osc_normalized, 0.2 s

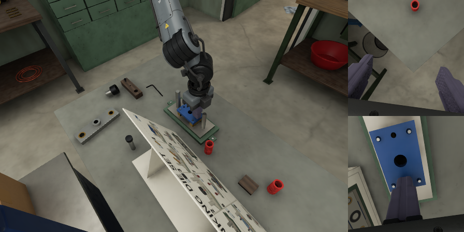R 209 -375 74, 0 0 -100, -67 74 0, 0. L 452 -9 308, 9 -13 -99, -97 20 -11, 94. Base. Camera 643 -398 627, -60 -9 -79, -8 100 -5

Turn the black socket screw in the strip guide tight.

[-0.002, 0.001, -0.006, -0.003, 0.000, 0.602, 1.00, 0.000, 0.000, 0.000, 0.000, 0.000, 0.000, -1.00, 0.000, 0.000, 0.000]
